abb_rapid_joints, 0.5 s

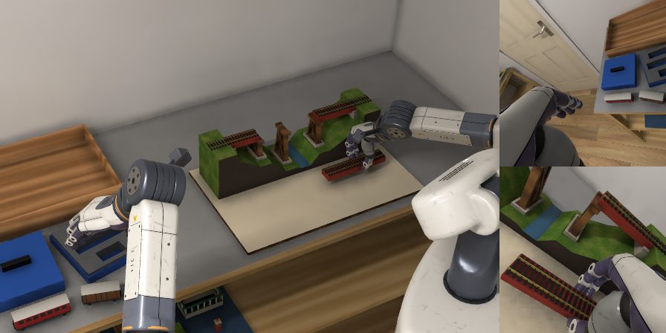R joints 106 99 -119 96 -120 47 -134, 445 -640 51, 1 0 -100, 83 -56 1, 30, tips 15 25 124, 23 69 125, 7 69 125, -9 41 57, -21 41 52. L joints 98 34 -62 91 66 -101 50, 605 155 369, 0 0 -100, -100 0 0, 96, tips 15 12 123, 21 -106 124, 4 -106 125, -13 -107 122, -28 -104 102. Torso joints 657. Base. Camera -33 927 1373, 34 -69 -64, -88 -47 3
T_ROB_R: MoveAbsJ [105.8,99.0,-119.0,96.3,-120.5,47.2,-134.4], vmax, fine, tool0;
T_ROB_R: g_MoveTo 29.6;
T_ROB_R: Set_thumb [15.0,24.5,124.2];
T_ROB_R: Set_index [23.3,69.0,125.1];
T_ROB_R: Set_middle [6.7,69.2,124.9];
T_ROB_R: Set_ring [-9.5,40.8,57.2];
T_ROB_R: Set_little [-21.4,40.6,52.1];
T_ROB_L: MoveAbsJ [98.5,33.6,-61.9,91.3,66.4,-101.0,49.6], vmax, fine, tool0;
T_ROB_L: g_MoveTo 96.0;
T_ROB_L: Set_thumb [15.0,12.0,123.1];
T_ROB_L: Set_index [21.1,-105.6,124.2];
T_ROB_L: Set_middle [4.0,-106.2,125.3];
T_ROB_L: Set_ring [-12.6,-106.9,121.5];
T_ROB_L: Set_little [-28.2,-104.4,102.2];
Set_torso [657.1];
Set_base [0.0,0.0,0.0];

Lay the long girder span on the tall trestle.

T_ROB_R: MoveAbsJ [108.3,88.6,-107.2,90.1,-113.3,61.4,-138.5], vmax, fine, tool0;
T_ROB_R: g_MoveTo 14.6;
T_ROB_R: Set_thumb [17.2,51.2,115.9];
T_ROB_R: Set_index [22.0,54.3,121.1];
T_ROB_R: Set_middle [6.0,55.2,120.0];
T_ROB_R: Set_ring [-10.3,42.5,56.0];
T_ROB_R: Set_little [-21.2,41.1,51.7];
T_ROB_L: MoveAbsJ [98.5,33.7,-61.9,91.3,66.4,-101.0,49.5], vmax, fine, tool0;
Set_base [0.1,0.1,0.0];
